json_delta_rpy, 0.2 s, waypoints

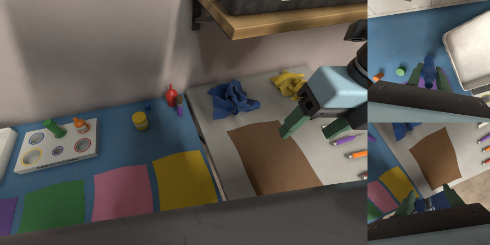R 314 -250 232, 2 0 -100, -15 -99 0, 70. L 295 645 48, -1 0 -100, 84 -54 -1, 33. Base. Head -8 56. Camera 199 -10 477, 55 -8 -83, -14 -99 0

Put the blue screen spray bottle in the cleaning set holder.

{"right": {"position": {"x": -0.1, "y": -0.1, "z": 0.0}}, "left": {"position": {"x": 1.7, "y": -2.3, "z": 20.0}, "grip": 0.26}, "base": {"forward": 0.0, "left": 0.1, "turn_left": 0.0}, "head": {"pan": -0.1, "tilt": -0.1}}
